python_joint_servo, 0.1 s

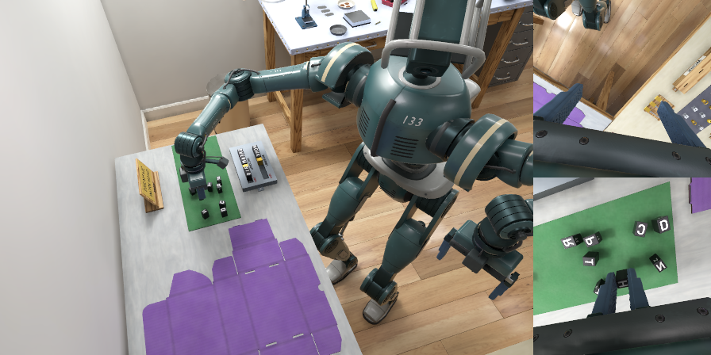R joints 68 52 -66 83 -104 94 -125, 516 -341 52, 0 0 -100, 46 89 0, 17. L joints 15 109 4 128 117 -94 37, 292 356 240, 0 0 -100, 0 100 0, 110. Torso joints 393. Base. Camera 835 390 1031, -40 -50 -77, -75 66 -4
right.servo_j([1.179, 0.912, -1.156, 1.455, -1.820, 1.639, -2.180])
right.gripper.move(0.017)
left.servo_j([0.264, 1.907, 0.074, 2.233, 2.042, -1.634, 0.646])
left.gripper.move(0.110)
torso.move(0.393)
base.move(0.000, 0.000, 0.000)

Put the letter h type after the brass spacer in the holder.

right.servo_j([1.206, 0.933, -1.138, 1.497, -1.798, 1.686, -2.117])
right.gripper.move(0.009)
